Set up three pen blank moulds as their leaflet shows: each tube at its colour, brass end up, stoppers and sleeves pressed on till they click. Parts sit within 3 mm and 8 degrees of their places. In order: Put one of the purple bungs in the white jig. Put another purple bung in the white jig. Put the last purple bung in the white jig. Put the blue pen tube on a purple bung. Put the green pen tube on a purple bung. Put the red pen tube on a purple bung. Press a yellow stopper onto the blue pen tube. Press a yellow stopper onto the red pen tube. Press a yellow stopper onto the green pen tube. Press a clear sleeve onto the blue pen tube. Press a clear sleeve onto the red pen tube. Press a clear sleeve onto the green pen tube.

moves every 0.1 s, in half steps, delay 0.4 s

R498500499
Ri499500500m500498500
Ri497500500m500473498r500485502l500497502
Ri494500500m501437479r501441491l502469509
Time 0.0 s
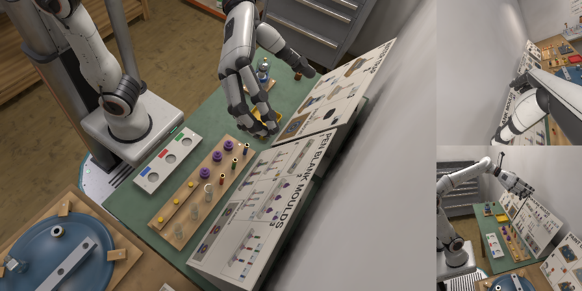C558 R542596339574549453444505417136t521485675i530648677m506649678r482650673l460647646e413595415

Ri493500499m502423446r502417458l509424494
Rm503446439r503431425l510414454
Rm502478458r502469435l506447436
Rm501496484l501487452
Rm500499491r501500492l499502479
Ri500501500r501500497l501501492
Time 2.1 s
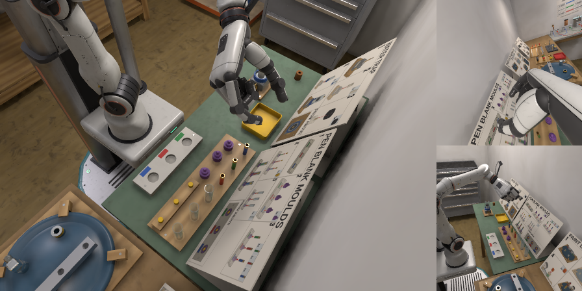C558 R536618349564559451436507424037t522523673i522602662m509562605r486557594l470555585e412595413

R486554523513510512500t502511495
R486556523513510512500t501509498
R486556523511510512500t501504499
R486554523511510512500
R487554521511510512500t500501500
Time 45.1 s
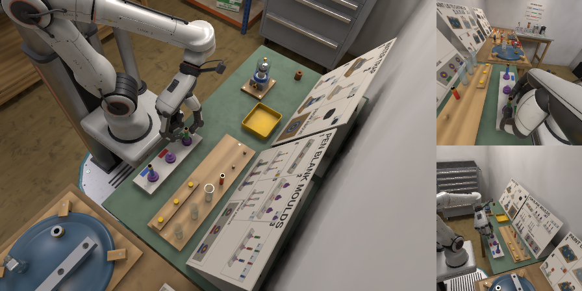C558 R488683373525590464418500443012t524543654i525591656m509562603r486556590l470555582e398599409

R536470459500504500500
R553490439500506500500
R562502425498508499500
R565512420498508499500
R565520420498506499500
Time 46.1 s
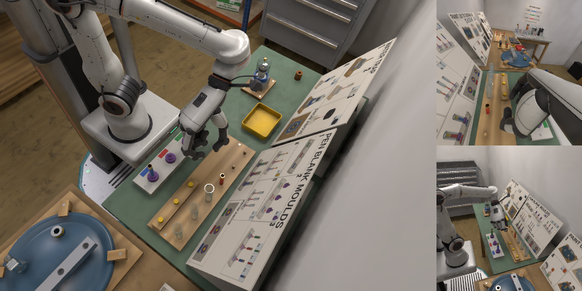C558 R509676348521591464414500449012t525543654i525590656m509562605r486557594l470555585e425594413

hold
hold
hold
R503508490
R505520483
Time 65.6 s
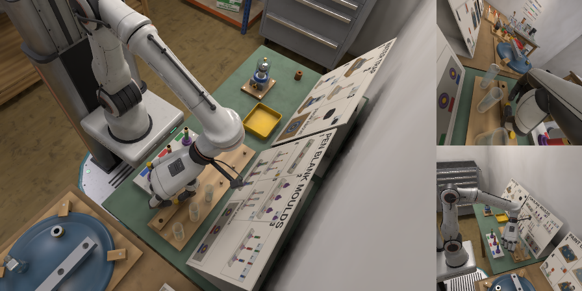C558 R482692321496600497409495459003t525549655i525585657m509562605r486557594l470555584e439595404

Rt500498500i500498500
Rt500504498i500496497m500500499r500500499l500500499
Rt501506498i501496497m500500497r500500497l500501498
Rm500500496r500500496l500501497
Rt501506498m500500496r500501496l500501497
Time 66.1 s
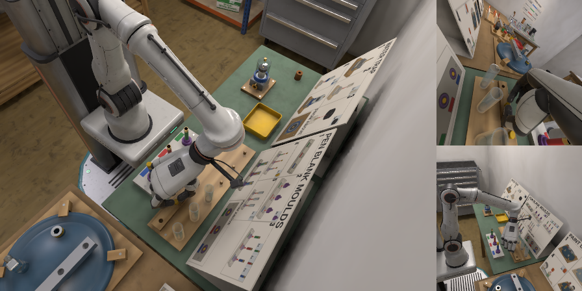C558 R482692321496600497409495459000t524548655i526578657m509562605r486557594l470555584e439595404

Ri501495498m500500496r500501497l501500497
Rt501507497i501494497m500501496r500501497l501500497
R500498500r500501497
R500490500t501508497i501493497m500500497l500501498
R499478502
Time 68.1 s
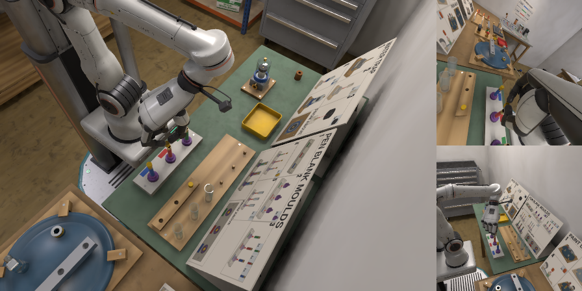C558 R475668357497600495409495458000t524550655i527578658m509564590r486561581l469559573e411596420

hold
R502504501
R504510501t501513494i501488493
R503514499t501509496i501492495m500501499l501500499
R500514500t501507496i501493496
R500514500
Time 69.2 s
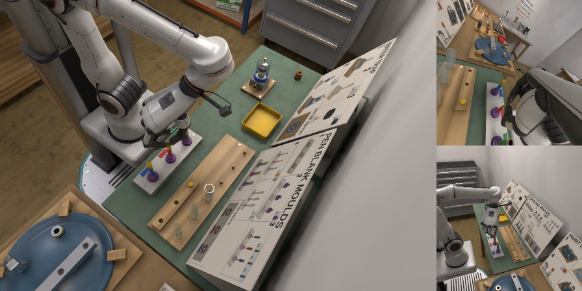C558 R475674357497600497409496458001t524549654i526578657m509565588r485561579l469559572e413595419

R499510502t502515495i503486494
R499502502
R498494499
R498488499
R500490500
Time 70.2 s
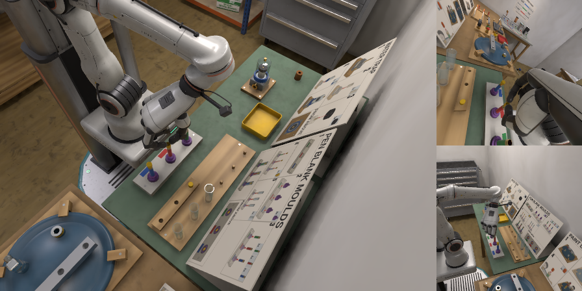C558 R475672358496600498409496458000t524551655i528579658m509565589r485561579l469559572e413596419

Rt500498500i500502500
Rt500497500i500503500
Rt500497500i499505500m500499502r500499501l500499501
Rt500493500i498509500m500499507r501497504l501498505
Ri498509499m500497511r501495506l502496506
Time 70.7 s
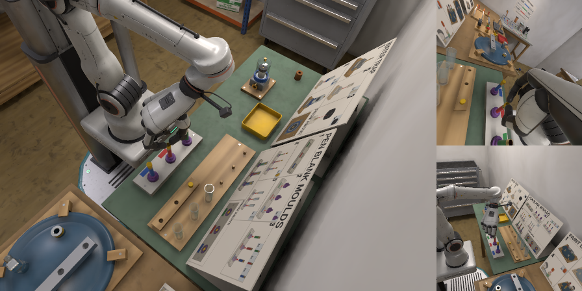C558 R475673358496600498409495458000t524550655i528579658m509565589r485561579l469559572e413596419

Rt501497499i498506499m500498511r500498509l501498507
Rm500499508r500499506
Rt500502500i499499500m500500505r500499504l500500503
R500492500t500501500r500500503l501500502
R500480500r500500503l501500502
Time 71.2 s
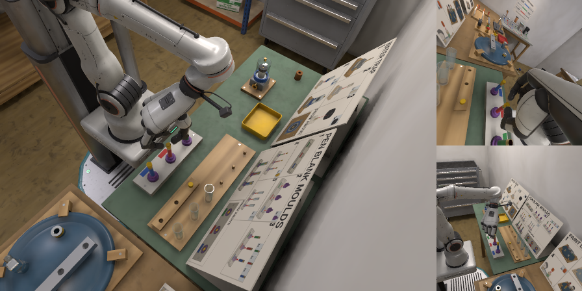C558 R475673358496600498409495458012t524543655i526590657m509562598r486557585l470556577e413596419

R504474493r500500503l501500503
R512474483500500500500r500500502
R526490464l500500502
R540512448
R549532438
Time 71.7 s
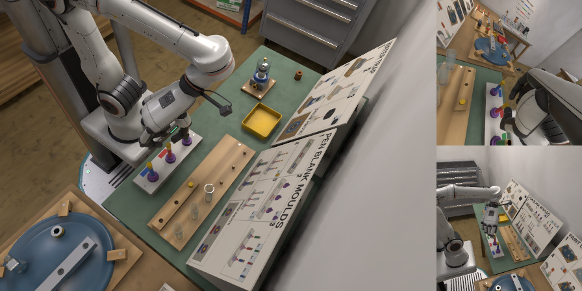C558 R475670357496600498409496458010t524544654i525590657m509561605r486557592l470556582e413596419

R550544434
R545552439
R537556451
R525548468
R511536485
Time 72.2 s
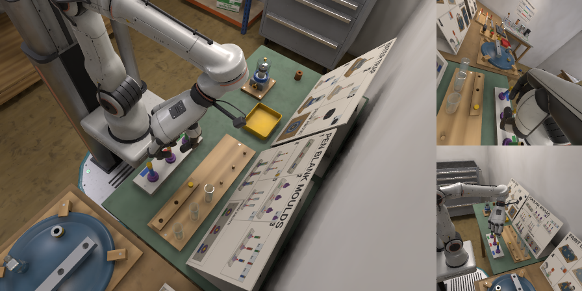C558 R485672345495600498409495458010t524544654i525590657m509561605r486557593l470556585e429594412

R502518494
R500506500
hold
hold
R498500499
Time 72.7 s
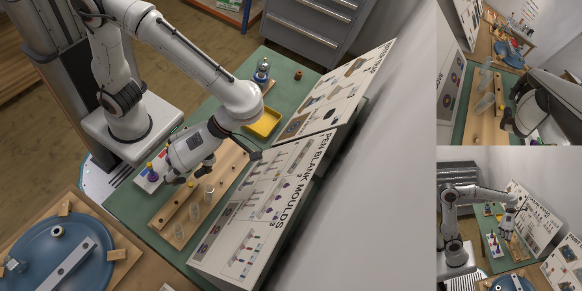C558 R493685335495600498409495458010t524544654i525590657m509561605r486557593l470556585e439594407

R496506499
R496514499
R496522499
R496526499
R496522499
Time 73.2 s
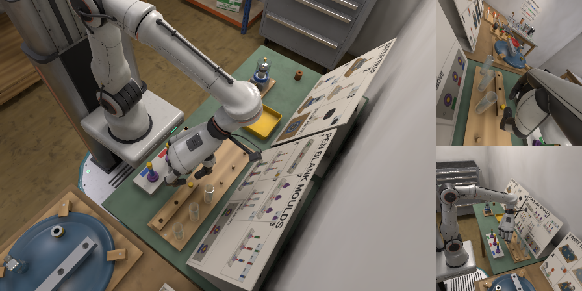C558 R493686335496600498409496458010t524544654i525590657m509561605r486557593l470556585e438594407

R498514499
R498506499
hold
hold
Rt500502501i500497500
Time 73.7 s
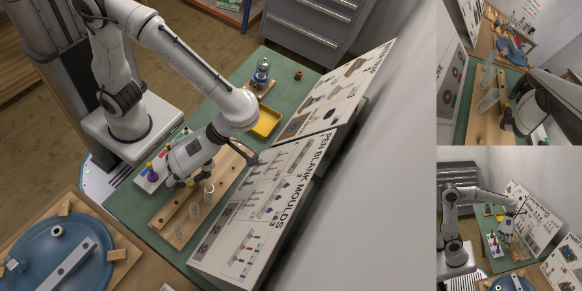C558 R492692335496600498409496458010t524544654i525590657m509561605r486557593l470556585e440595406

Rt500504500i500495500
Rt500504500i501495500
Rt500504500i501495500
Ri501495500
Rt500503500i500495500
Rt500503500i500495500
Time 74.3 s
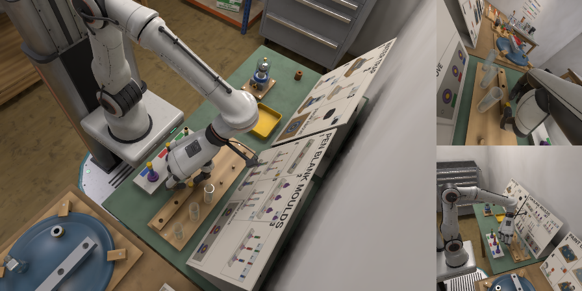C558 R492692335496600498409496458006t524547655i525586657m509561605r486557593l470556585e440595406

Rt500499500i500494500
Ri500498500
Rt501504498i501496497m500501499r500501499l501500499
Rm500501497r500501497l501500497
Rt501506498i501496498m500500496r500501497
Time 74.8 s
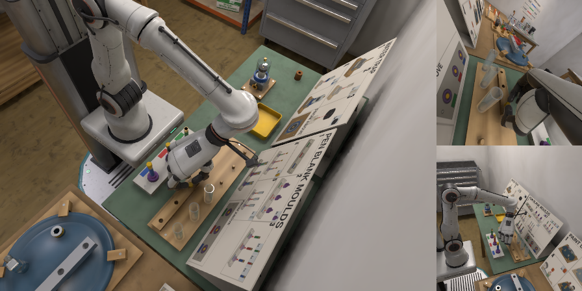C558 R492692335496600498409496458000t524550655i526580657m509561605r486557593l470556585e440595406

Ri501495498m500500496r500501496l500501497
Rt501506498m500500496r499501497l500501497
Rt501507497i501494497m500500497r499501497l500501497
hold
R500490500t501508497i501493497m500500497r500501497l500500498
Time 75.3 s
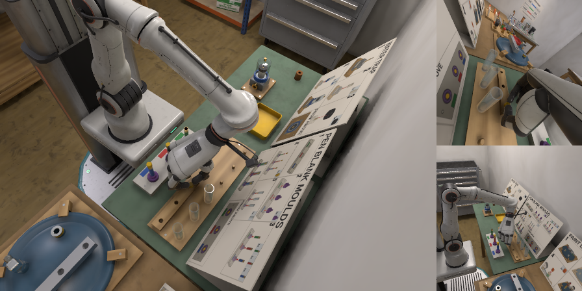C558 R492692335496600498409496458000t524550655i526578657m509562601r486558591l470556582e440595406

R499476502
R499460504500498500500t501509496i502491496m500501497r500501497l501501498
R496450511500496500500t501510496i502490495l501501498
R493440536500492500500
R489436560502486501500t501511495i501489494m500500498r500500498l500500499
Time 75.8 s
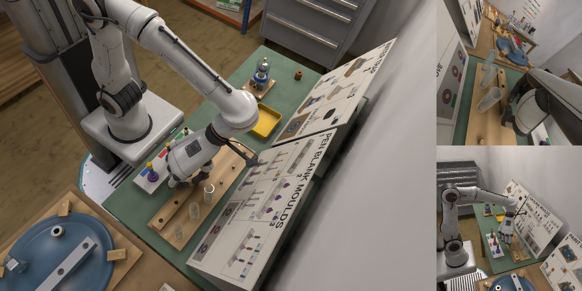C558 R492690335496600498409496458000t525550655i526578657m509562597r486559586l469557578e439594406

R488442576500484500500
R487452588500482500500t501513494i502488493m500500498r500501498l500501498
R485462594502482501500
R485470594502482501500t501514493i503487492m500501498r500501498
R488484584502486501500
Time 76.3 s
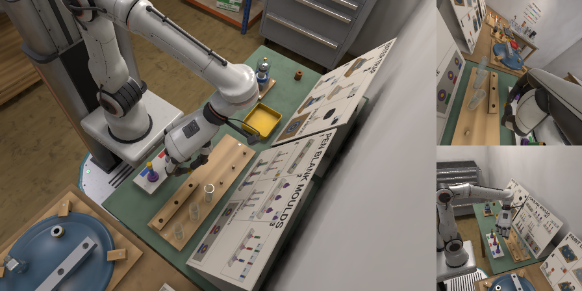C558 R491675345497600497413496451000t525550655i526578658m510563593r486559583l469558576e426594414

R490498570504490501500
R494512544i502486492m500500498r499501498l500501499
R496520518504498501500
R499516504
Rt502512494i502488493l501500499
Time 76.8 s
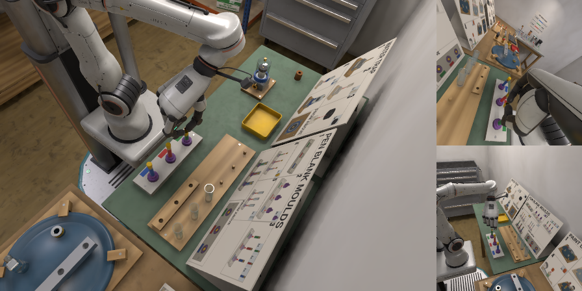C558 R487667369498600495422495438000t524551655i527578658m510564591r486560581l469559574e409596415

R498500499502500501500t502511495i502489494
Rt501507497i501493496m500500499
R500500500
R502504501
R504510501
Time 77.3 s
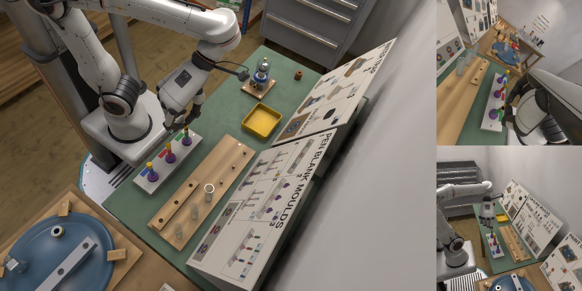C558 R486670373497600497423496436000t524550655i526578658m510564589r485561579l469560572e409596415

R504514501
R500514500
R498516499498500499500
R498516499
R500520500t501509496i501492496m500500501
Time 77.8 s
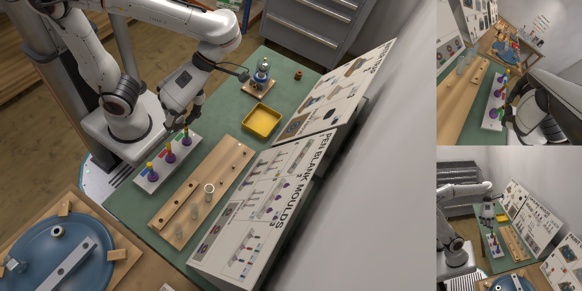C558 R487672374497600497423496436000t524550655i526578658m510564588r485561579l469560572e410596415

R498522499t502510496i502490496
R497522501t502511496i502489495
R497520501t502513496i502488495
R497512501t502514495i502487494
R497502501t502515495i503486494
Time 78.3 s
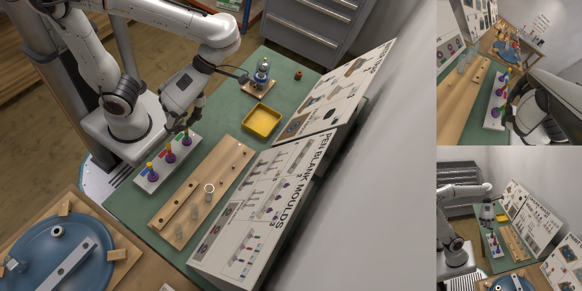C558 R487674373498600496423496436000t524550654i526579656m510564589r485561579l469560572e410596414

R498494499
R498488499
hold
R500496500
hold
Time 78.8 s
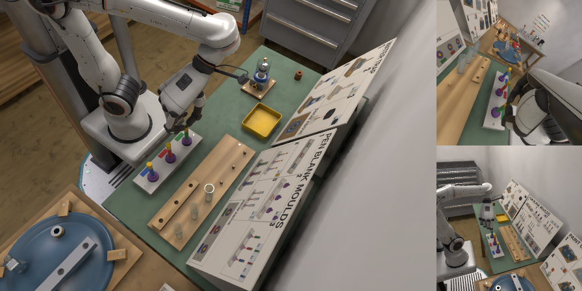C558 R487674374498600496423496436000t524550655i527579657m510564589r485561579l469560572e410596414

hold
hold
R501504498t501509496i500490495
R501510498t500502499i500498499
Rt500499500i500501500l500500501
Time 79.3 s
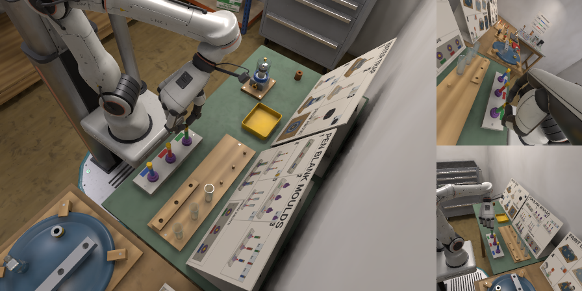C558 R487672374497600496423495436000t524551655i528579658m510564589r485561579l469560572e410596414

R498500499t500498500i501502500l500500501
Rt500497500i500503500l501500500
Rt500497500i500503500l501500499
Rt501494500i499508500m500498507r500500504l500499502
Rt501494499i498509499m500497510r500499506l501497507
Rt500497499m499498511r501495507l502495507
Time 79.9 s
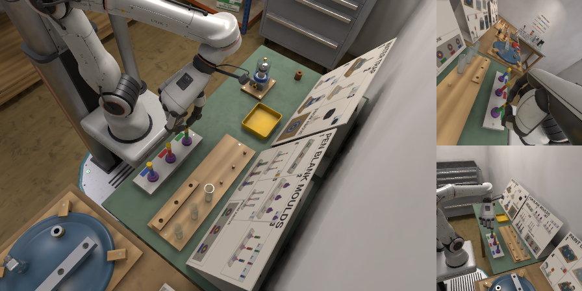C558 R487673374497600496423495436001t524549655i528580658m510564589r485561579l468560573e410596414

Rt500499500i498503500m499500508r500497508l501499505
Ri499500500m499501506r500501505l500501504
R498494499t500497500i499503500r500501505l500501504
R498484499t500494500i499506499
R502474494
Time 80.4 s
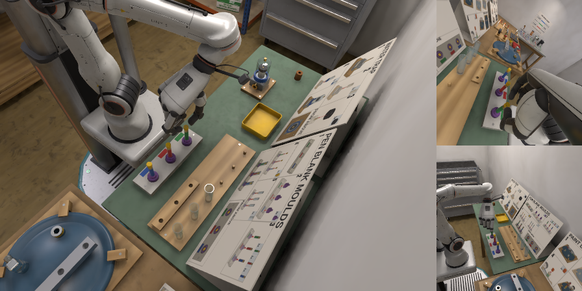C558 R487673374497600496423495436011t524543654i526590657m509561600r486558587l469555579e410596414

R509472480497502497500m500500501r500499502l501499501
R515480459490506493500r500499501l501499501
R523494436483510488500l501499501
R526506424480514485500
R527514421476514482500
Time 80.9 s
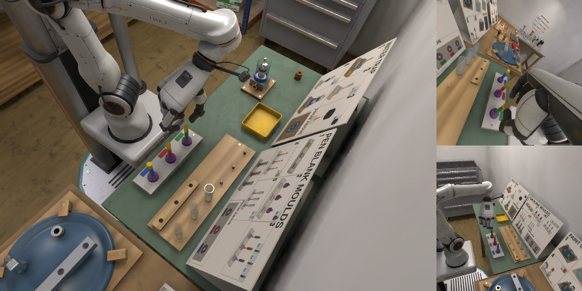C558 R487669373498600496423496437020t524537655i524596656m508562605r486558593l469556583e410596415

R527518421473514481500
R527520422473516481500
R529522423474514481500
R528522427476512482500
R522518438481510486500
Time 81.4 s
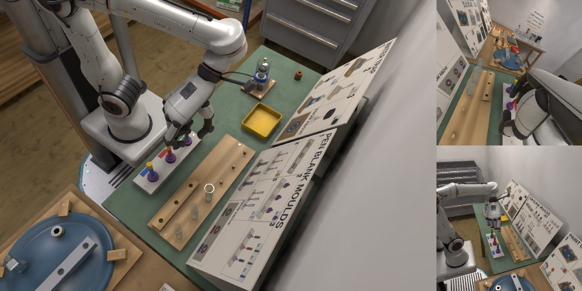C558 R495670353509597479416496446021t524537655i524597656m508562606r486557594l470555584e417595415

R515512454488506492500
R508506475493502496500
R503502490497500497500
hold
hold
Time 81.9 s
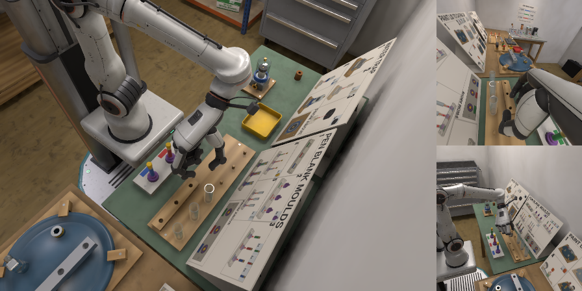C558 R503675333519589459409500458021t524537655i524597656m508562606r486557594l470555584e427594413

R502504494
R504514487
R507528479
R509536473
R507540477
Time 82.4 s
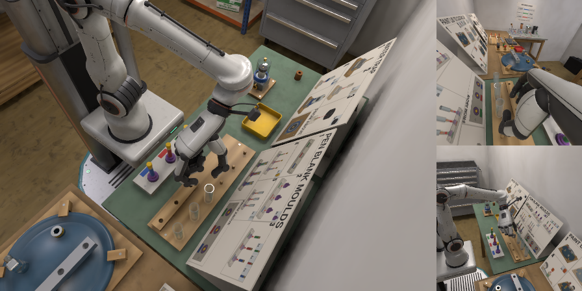C558 R504675331520588458409501458021t524537655i524597656m508562606r486557594l470555584e427594413

R505538485499500497500
R502530492
R499520497
R498510499
hold
